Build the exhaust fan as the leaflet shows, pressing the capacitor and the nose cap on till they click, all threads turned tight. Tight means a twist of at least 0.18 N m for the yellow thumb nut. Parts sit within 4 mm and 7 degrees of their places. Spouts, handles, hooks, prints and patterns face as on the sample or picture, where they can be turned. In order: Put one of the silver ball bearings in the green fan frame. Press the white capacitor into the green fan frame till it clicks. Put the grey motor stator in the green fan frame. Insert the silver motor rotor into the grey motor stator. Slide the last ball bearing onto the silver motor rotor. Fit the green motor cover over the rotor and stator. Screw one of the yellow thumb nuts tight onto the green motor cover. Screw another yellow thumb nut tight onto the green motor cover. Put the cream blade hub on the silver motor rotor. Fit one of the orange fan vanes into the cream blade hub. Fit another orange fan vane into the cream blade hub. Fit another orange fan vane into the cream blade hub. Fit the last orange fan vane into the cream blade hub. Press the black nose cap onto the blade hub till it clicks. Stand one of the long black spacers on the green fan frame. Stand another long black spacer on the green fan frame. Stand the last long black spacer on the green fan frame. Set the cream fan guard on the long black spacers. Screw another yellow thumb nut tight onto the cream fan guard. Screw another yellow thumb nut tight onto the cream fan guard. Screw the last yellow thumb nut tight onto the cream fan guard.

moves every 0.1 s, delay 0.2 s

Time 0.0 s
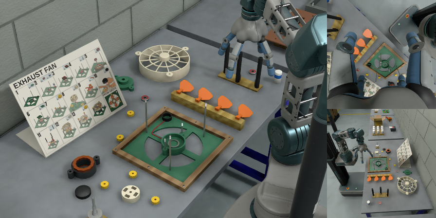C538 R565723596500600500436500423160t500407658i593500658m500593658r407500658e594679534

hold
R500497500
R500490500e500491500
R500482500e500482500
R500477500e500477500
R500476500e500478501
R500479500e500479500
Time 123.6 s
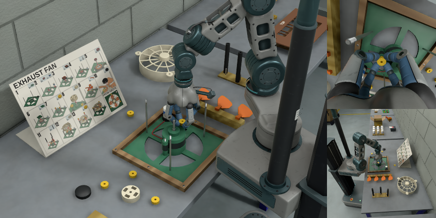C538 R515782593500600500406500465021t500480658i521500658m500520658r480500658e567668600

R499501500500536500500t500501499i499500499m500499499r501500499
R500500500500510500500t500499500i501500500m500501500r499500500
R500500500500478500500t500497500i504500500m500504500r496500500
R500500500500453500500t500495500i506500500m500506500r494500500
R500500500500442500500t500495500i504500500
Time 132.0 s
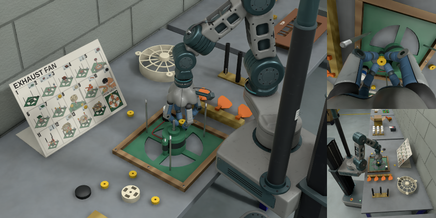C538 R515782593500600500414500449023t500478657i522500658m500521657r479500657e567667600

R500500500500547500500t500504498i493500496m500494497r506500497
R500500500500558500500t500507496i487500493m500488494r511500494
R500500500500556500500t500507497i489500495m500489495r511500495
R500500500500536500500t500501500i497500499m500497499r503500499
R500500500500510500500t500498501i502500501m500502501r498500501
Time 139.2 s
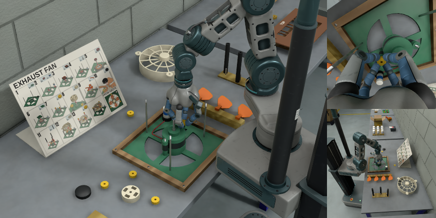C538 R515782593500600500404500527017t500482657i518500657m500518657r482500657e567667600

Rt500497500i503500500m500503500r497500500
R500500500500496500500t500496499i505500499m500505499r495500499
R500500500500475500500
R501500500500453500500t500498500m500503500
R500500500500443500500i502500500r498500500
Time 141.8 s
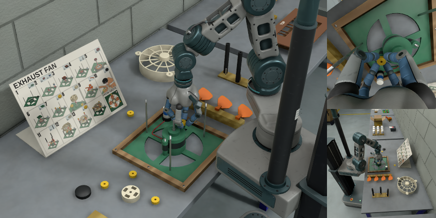C538 R515782593500600500403500523026t500478657i523500658m500522657r478500657e567668600

R500500500500446500500t500504500i495500500m500496500r503500500
R500500500500465500500i495500500m500496500r504500500
Rt500505500i495500500m500496500
Rt500504500i495500500m500496500r504500500
R500500501500504500500t500502500i495500500m500496500r504500500
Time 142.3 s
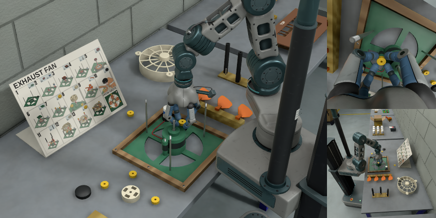C538 R515782593500600500415500447026t500478657i522500657m500522657r477500657e567668600

R500500501500524500500t500499500i499500500m500496500
R500500500500545500500i500500499m500501500r501500500
R500501500500555500500t500508497i487500494m500489495r509500496
R500500500500553500500t500516493i476500488m500479488r520500489
R500500500500534500500t500521489i469500481m500471482r528500482
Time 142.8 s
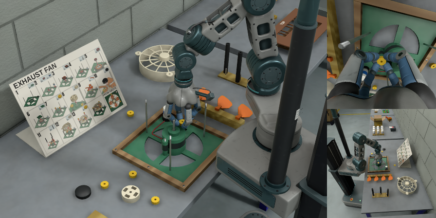C538 R515782593500600500401500486022t500479658i521500658m500520658r480500657e567667600

R500500500500513500500t500519489
Rt500516491i474500485m500476486r524500486
Rt500513494i479500489m500481490r519500490
R500499500500500500500t500510496i484500492m500485493r514500493
R500499500500502500500t500503499i494500498m500495498r505500498
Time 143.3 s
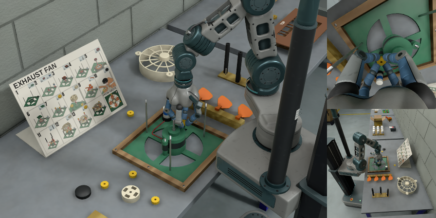C538 R515782593500600500404500526017t500481657i518500657m500518657r482500656e567667600

R500500500500503500500t500499500i501500500m500501500r499500500
Rt500497500i503500500m500503500r497500500
R500500500500496500500t500496499i504500499m500504499r496500499
R500500500500475500500
R500500500500453500500i504500500m500503500r498500500
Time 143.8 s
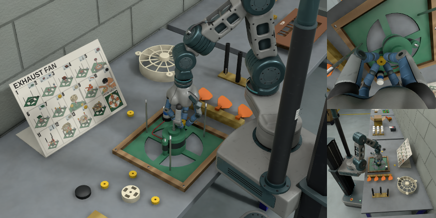C538 R515782593500600500404500529023t500478657i521500658m500520657r479500657e567667600

R500500500500443500500t500499500m500503500r498500500
R500500500500446500500t500503501i496500500m500497501r502500501
R500500500500466500500t500503501
R500500500500487500500t500503501i495500500r503500501
Rt500505500i495500500m500495500r504500500
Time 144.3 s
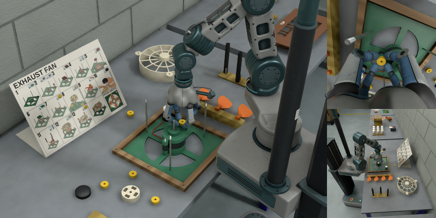C538 R515782593500600500413500450026t500477657i523500657m500523657r477500657e567667600

R500500501500504500500t500505500i501500500m500495500r504500500
R500500501500524500500t500500499i501500500m500499500r505500500
R500500500500545500500t500505497i492500496m500493496r505500497
R500500500500555500500t500512494i479500490m500481490r516500492
R500500500500553500500t500519490i470500483m500472483r525500484
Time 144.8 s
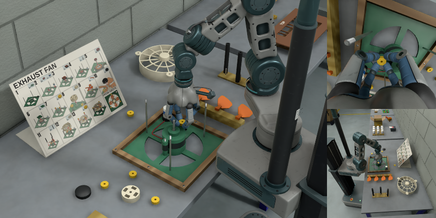C538 R515782593500600500406500466021t500480658i521500658m500520658r481500658e567667600

R500499500500534500500t500520489i470500482m500470481r527500483
R500499500500514500500
Rt500517491i474500485m500474484r523500486
Rt500513494i479500489m500479489r518500490
Rt500510495i484500492m500484492r514500493
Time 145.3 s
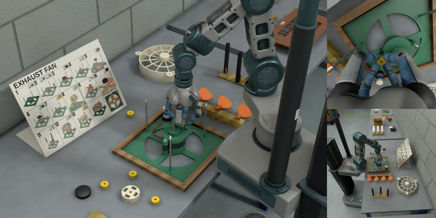C538 R515782593500600500404500527017t500482657i518500657m500518657r482500657e567667599

R500499500500501500500t500504499i494500498m500494498r505500498
R500499500500502500500t500499500i501500500m500501500r499500500
Rt500497500i503500500m500503500r497500500
R500500500500496500500t500495499i505500499m500505499r495500499
R500500500500475500500
R500500500500454500500t500498500m500504500r497500500
